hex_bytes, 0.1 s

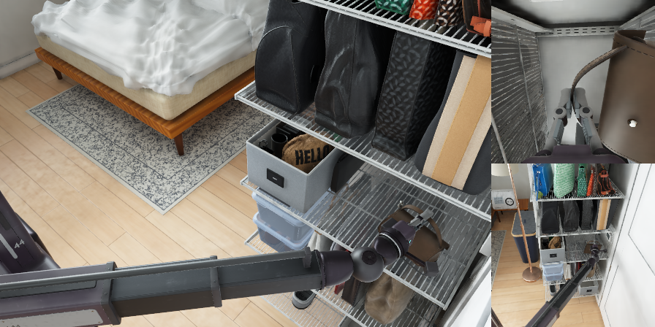R 386 762 593, 81 -8 58, 7 100 4, 3. Camera 902, -2 70 72, 100 4 0

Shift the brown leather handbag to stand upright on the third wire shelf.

8067E17FD831801800FFF
